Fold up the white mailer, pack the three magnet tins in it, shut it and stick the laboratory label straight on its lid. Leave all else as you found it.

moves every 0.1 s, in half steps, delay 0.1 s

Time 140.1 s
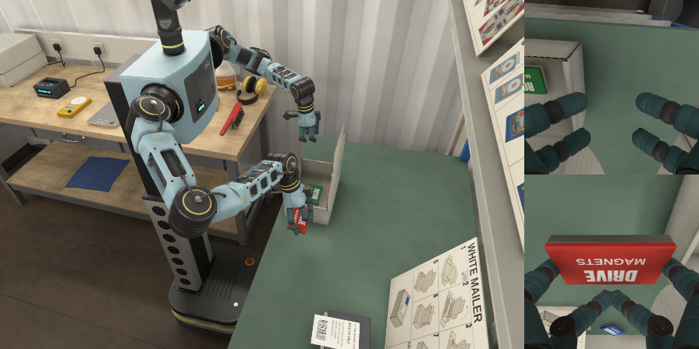C543 R520717436527596493526499597088t518447631i519551631m481504630r481495630e456651381 L535717528517598495525500597036t519526611i519474610m481474611r481526611e483665594

R535496634504504514500
R543494638504504512500e594518610
R547494638504504512500e589512620
R547494638504502510500e581506626
R547498636504502510500
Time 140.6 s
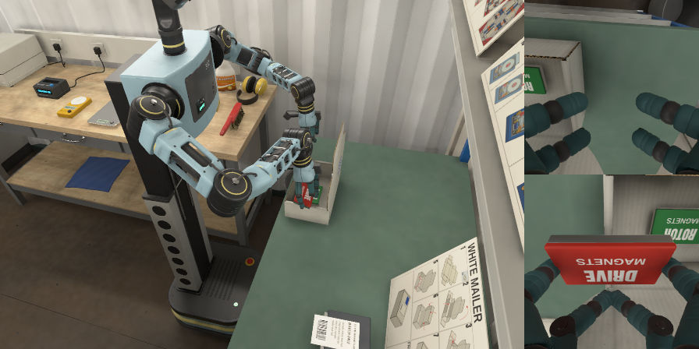C543 R530717463518598495529500596088t518447631i519551631m481504630r481495630e474655401 L535717528517598495525500597036t519526611i519474610m481474611r481526611e483665594

R543508624504502508500
R536522608502502508500
R526546578
R516570548502502502500
R506586524
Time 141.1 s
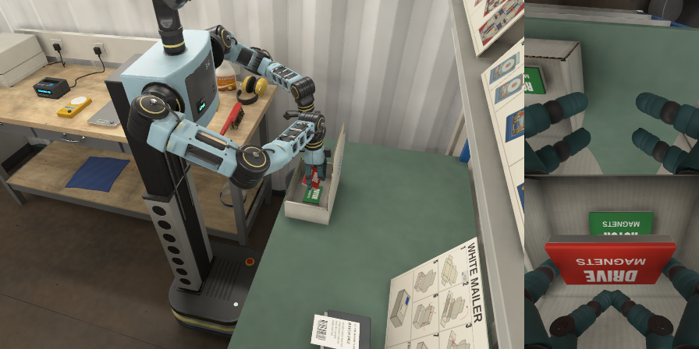C543 R536723480513599495530501595088t518447631i519551631m481504630r481495630e481657424 L535717528517598495525500597036t519526611i519474610m481474611r481526611e483665594

R502592506
R498590500
R498582496t500523500i499464496m500473482r500527482
R496558496t500508501i500488501m500490495r500510495
R496532496t500499500i500501500m500501500r500499500
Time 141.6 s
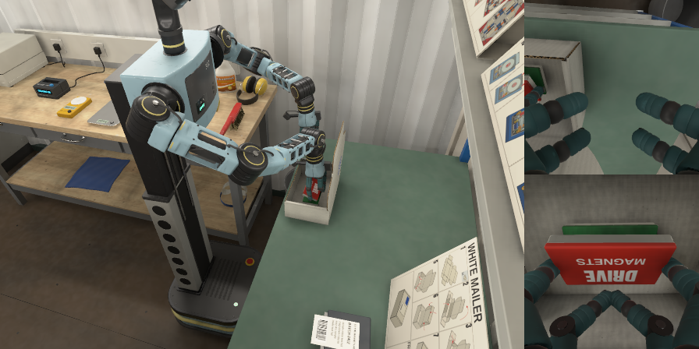C543 R537741482513599496531500595089t518447631i519553631m481505630r481494630e479663431 L535717528517598495525501597036t519526611i519474610m481474611r481526611e483665594

Rt500497500i500503500m500503500r500497500
Rt500495500i500504500m500505500r500495500
Rt500489500i500513500m500527500r500473500
Rt500489500i500513500m500546501r500454501
Rt500493500i500508500m500549500r500452500
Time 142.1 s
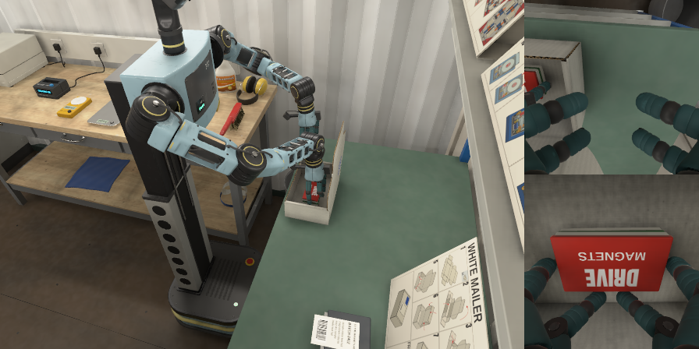C543 R537742481513599496531500595112t518436631i519564631m481527632r481472632e478663432 L535717528517598495525501597036t519526611i519474610m481474611r481526611e483665594

hold
hold
Rt500502500i500498500
Rt500505500i500495500
hold
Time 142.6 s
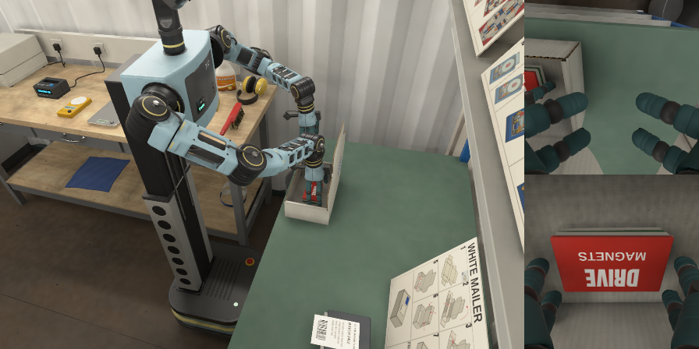C543 R537742481513599496531500595112t518436631i519564631m481561631r481439631e478663432 L535717528517598495525501597036t519526611i519474610m481474611r481526611e483665594

hold
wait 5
R496498496
hold
hold
hold
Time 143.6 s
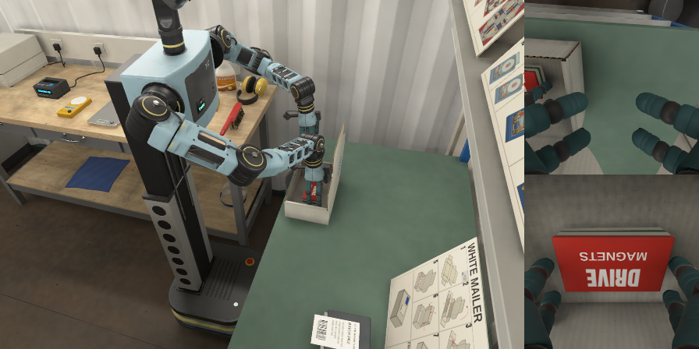C543 R537742481513599496530500595106t518439631i519561631m481561631r481439631e478663431 L535717528517598495525501597036t519526611i519474610m481474611r481526611e483665594

hold
R498472498 L482466518500498494500
R498442498 L466434536498498490500
R496406496e518464464 L452406552498498486500
R492384494i500499500m500499500r500501500 L448402554498500486500
R484384478t500504501i500493502m500493502r500507502 L460426540
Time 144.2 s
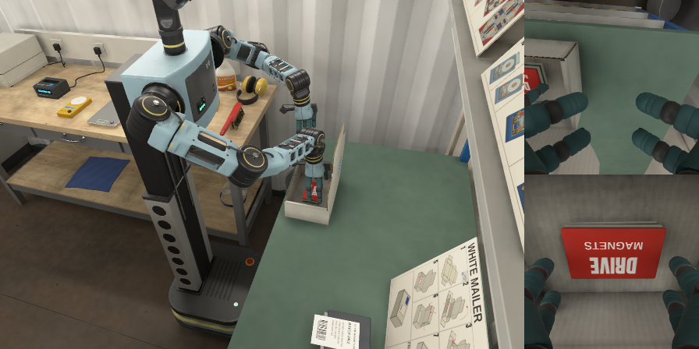C543 R537733481514599496530500595106t518439631i519561631m481561631r481439631e480659426 L531708534522597494524500597036t519526611i519474610m481474611r481526611e478654604

R474400458t500504500i500496500m500496500r500504500
R456430428t500508502i500487503m500487503r500513503
R442458402t500502499i500498499m500498499r500502499 L496494500
R430478384t500503499i500498499m500498499r500502499
R421490376m500500498r500499498
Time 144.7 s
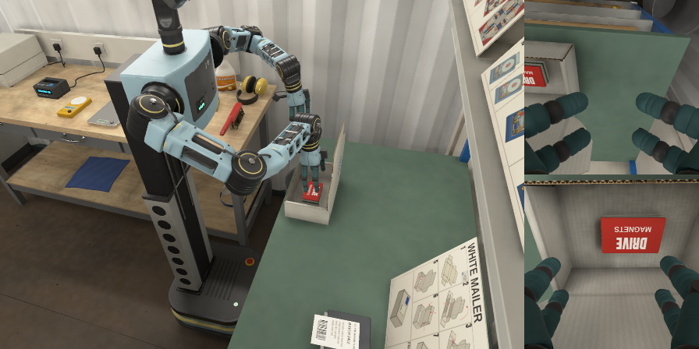C543 R528716468514599496530499595092t518445631i519553632m481553632r481447632e476656407 L527701538525597494525500597036t519526611i519474610m481474611r481526611e476647608

R417492372t500504500i500498499m500498499r500502499e427486378
R417494372498502502500t500505501i500494501m500494501r500506501e419480384
R417494370498504502500t500514501i500479501m500479501r500521501e410474390
R419494370498508500500t500503500i500495500m500494500r500506500e402470398
R419492370498512498500t500512500i500482499m500481499r500519499
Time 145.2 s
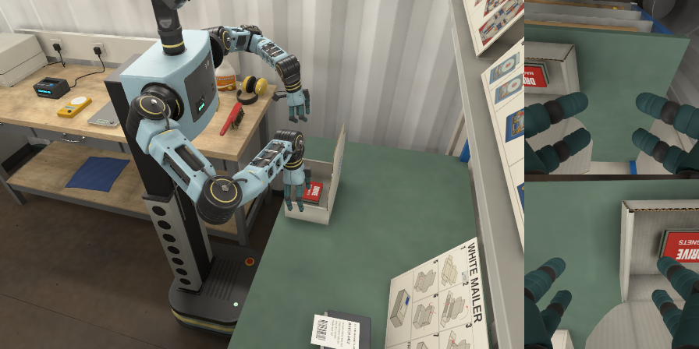C543 R514715446515599496531499595072t518455632i519543633m481542632r481457632e459652384 L527700538525597494525500597036t519526611i519474610m481474611r481526611e476647608

R421492370496516496500t500495499i500509499m500509499r500491499
R421490370496518496500i500509499m500510499
R421490370494518496500
R421490370496518496500
R421490372496518496500
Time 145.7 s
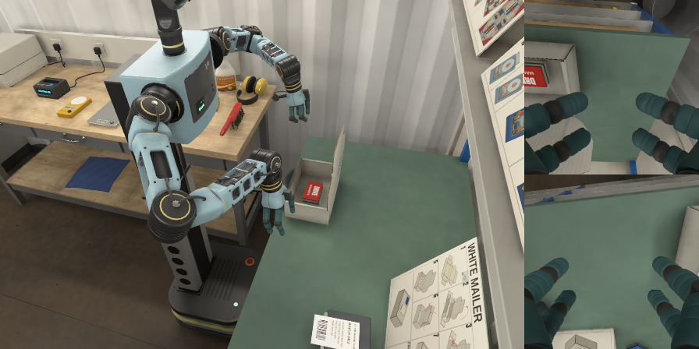C543 R497713418518598492542500591081t518451631i519549631m481548631r481452632e435643369 L527700538525597494525500597036t519526611i519474610m481474611r481526611e476647608

R423490372496520496500
R423488372494520494500
R423488372494520494500
R423488372496518494500
R421488372496518496500
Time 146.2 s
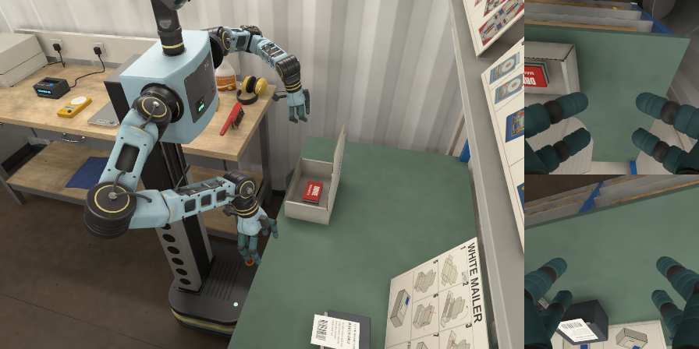C543 R484711395520597487553500585082t518451631i519549631m481549631r481451631e409628367 L527700538525597494525500597036t519526611i519474610m481474611r481526611e476647608

R421488372496518494500
R423488372494518494500e408436534
R423488372494520494500e422444536
R423488372496520494500
R427488378496518494500
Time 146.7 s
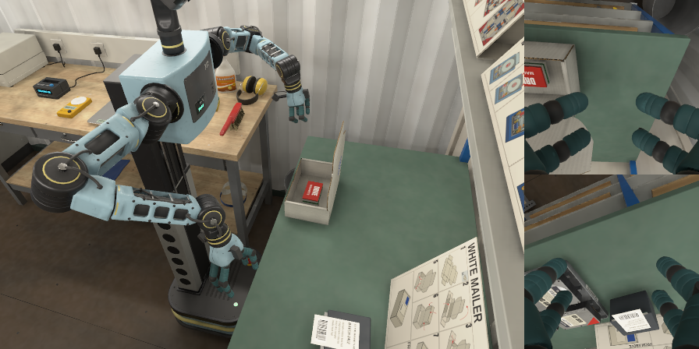C543 R469709370522596482563500578082t518451631i519549631m481549631r481451631e391614373 L527700538525597494525500597036t519526611i519474610m481474611r481526611e476647608

R446490412496514496500
R468494450
R486496480
hold
R498498500
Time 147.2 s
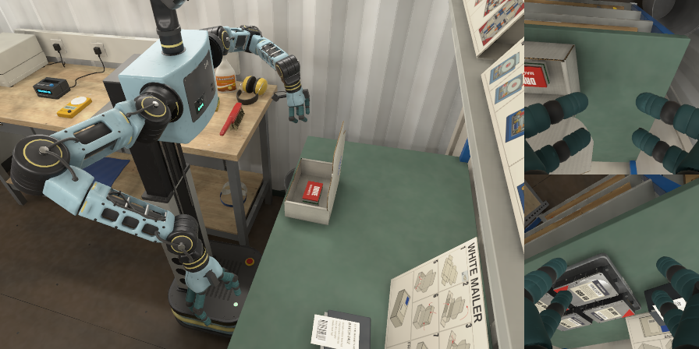C543 R461708356523595479568500573082t518451631i519549631m481549631r481451631e387610376 L527700538525597494525500597036t519526611i519474610m481474611r481526611e476647608

hold
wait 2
R498500504
L496500504
hold
hold
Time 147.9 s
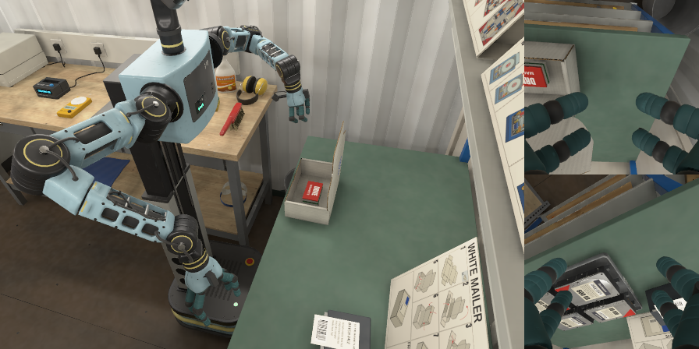C543 R461708356522595479569500573082t518451631i519549631m481549631r481451631e387610376 L527700538525597494525500597036t519526611i519474610m481474611r481526611e476647608

L498498502
hold
hold
R500498502 B500499502
B500498509
B500495520
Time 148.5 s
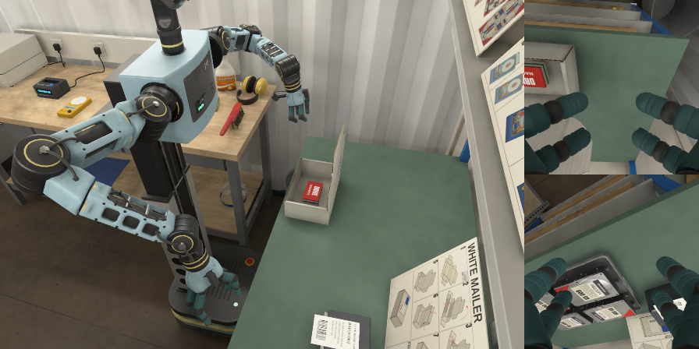C543 R462708356523595479568500574082t518451631i519549631m481549631r481451631e389610376 L526700539525597494524500597036t519526611i519474610m481474611r481526611e475647609

R498500502 B501492531
B501489541
B501487550
B501485558
B502483565
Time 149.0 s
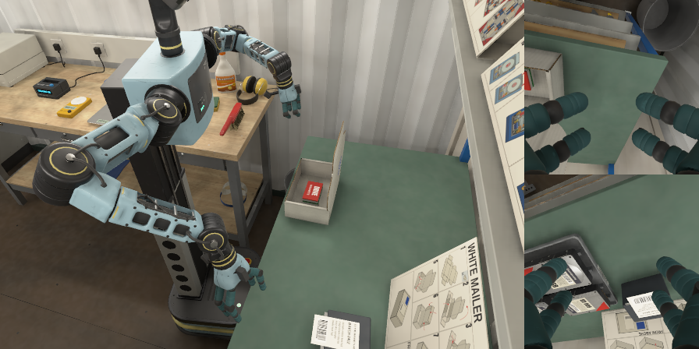C543 R483708359526595483555500583082t518451631i519549631m481549631r481451631e407610366 L517700549526597498508500600036t519526611i519474610m481474611r481526611e456647610

B502481571
B502480576
B502479579
B502479581
B502479581
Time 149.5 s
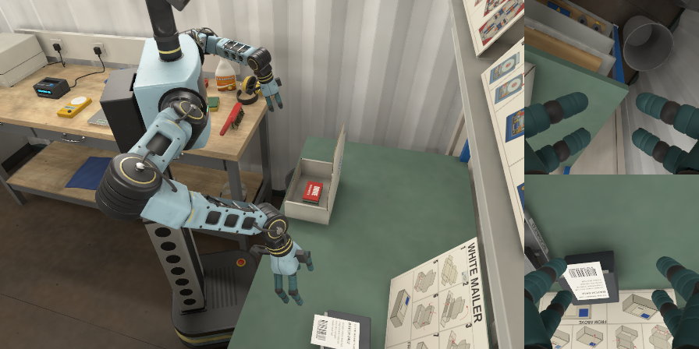C543 R518708372529595491530500595082t518451631i519549631m481549631r481451631e443610358 L498700564525597505480500598036t519526611i519474610m481474611r481526611e421647605

B502479581
B502479578
B502480574
B502482569
B502484562
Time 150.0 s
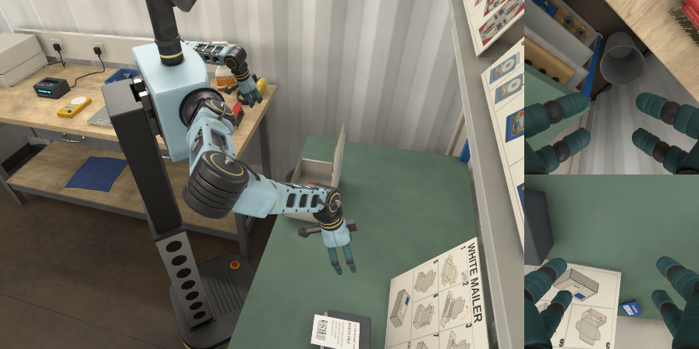C543 R548708394531595499502500600082t518451631i519549631m481549631r481451631e480610359 L475700573523597512453500588036t519526611i519474610m481474611r481526611e390647591

B501486554
B501488546
B501490537
B501493526
B500496515
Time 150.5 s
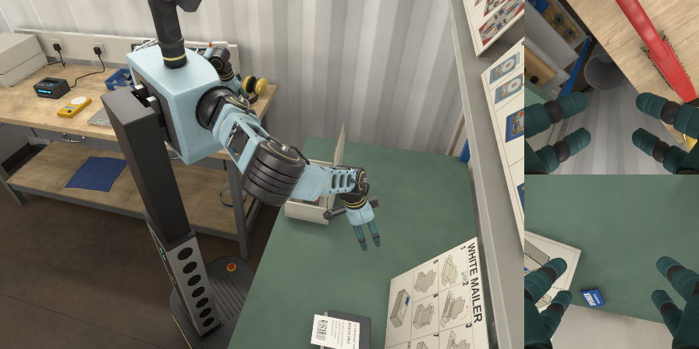C543 R562708410530595504486500599082t518451631i519549631m481549631r481451631e500610365 L461700575520597516439500580036t519526611i519474610m481474611r481526611e375647579

hold
hold
hold
hold
hold
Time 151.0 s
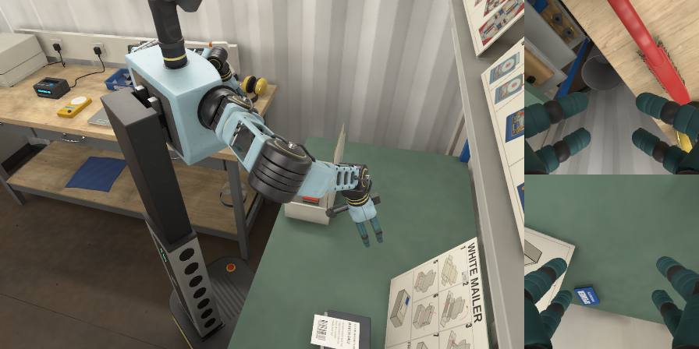C543 R562708410530595505485500599082t518451631i519549631m481549631r481451631e501610365 L460700575520597516439500579036t519526611i519474610m481474611r481526611e374647579

hold
E490500
E467500
E435500
E402501
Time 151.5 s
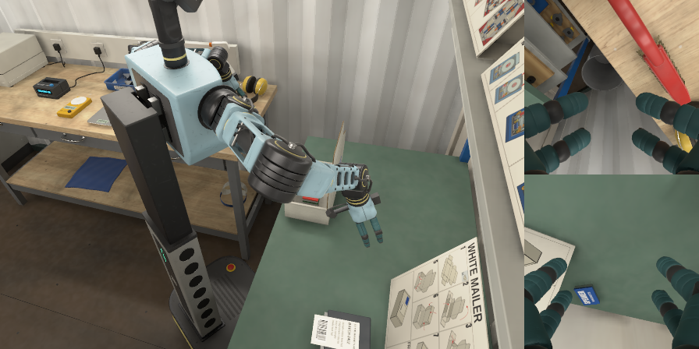C543 R562708410530595505485500599082t518451631i519549631m481549631r481451631e501610365 L460700575520597516439500579036t519526611i519474610m481474611r481526611e374647579

E374501
E357501
E352500
E359500
E378500
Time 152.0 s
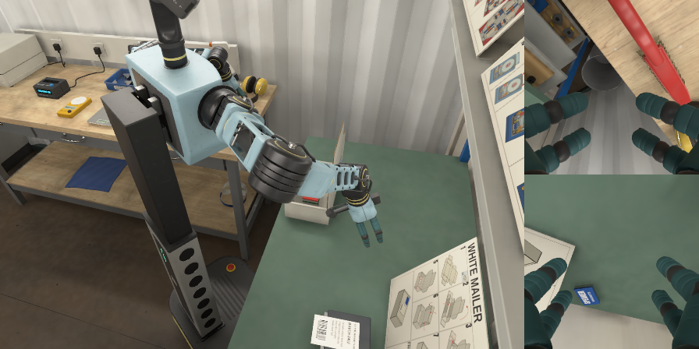C543 R562708410530595505485500599082t518451631i519549631m481549631r481451631e501610365 L460700575520597516439500579036t519526611i519474610m481474611r481526611e374647579

E407500
E442500
hold
hold
hold
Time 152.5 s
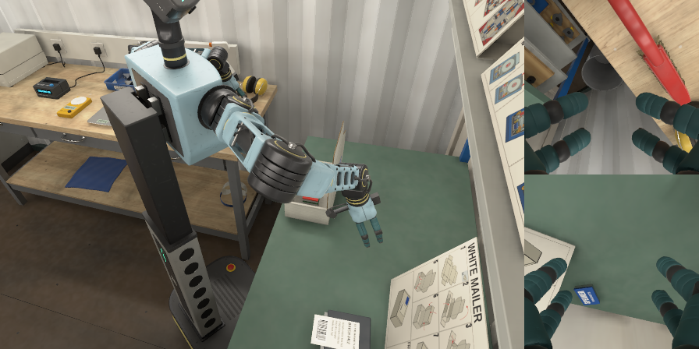C543 R562708410530595505485500599082t518451631i519549631m481549631r481451631e501610365 L460700575520597516439500579036t519526611i519474610m481474611r481526611e374647579

hold
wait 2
R539506498501504496500
R580512497500506492500
R613518496501508489500
R627520494501510487500
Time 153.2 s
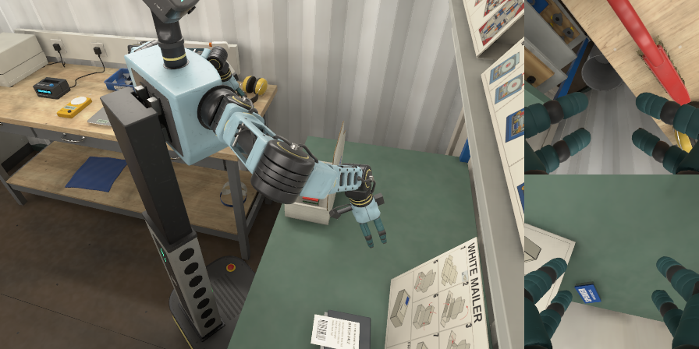C543 R569709410532594504487500599082t518451631i519549631m481549631r481451631e506614367 L460700575520597516439500579036t519526611i519474610m481474611r481526611e374647579

R631520495502510485500
R631520495502510485500
R629520496500512485500
R629520496500512485500
R631520495500512485500
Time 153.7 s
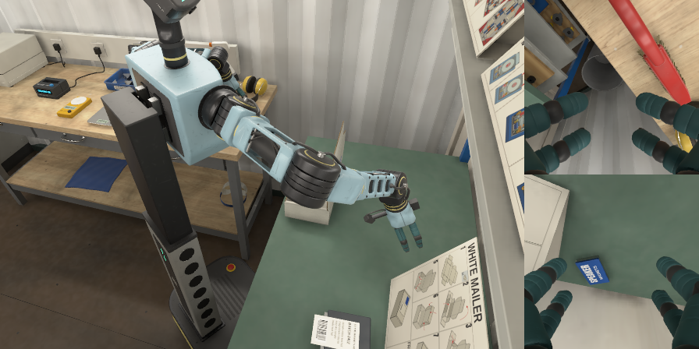C543 R595714409540592503494500600082t518451631i519549631m481549631r481451631e519624374 L460700575520597516439500579036t519526611i519474610m481474611r481526611e374647579

R625518495500510485500
R590512496501508487500
R549506497
hold
hold
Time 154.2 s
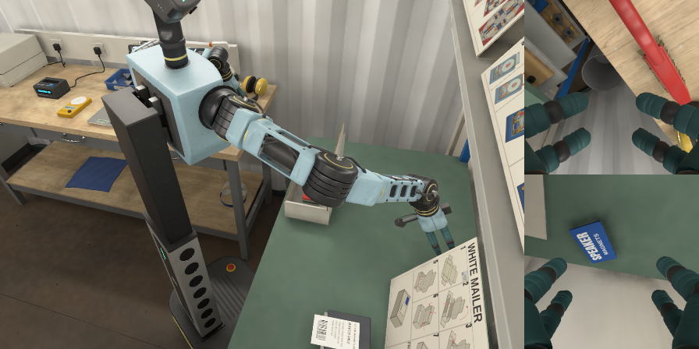C543 R615717408546589501499500600082t518451631i519549631m481549631r481451631e527632381 L461700575520597516439500579036t519526611i519474610m481474611r481526611e374646579

hold
hold
hold
hold
R500498500
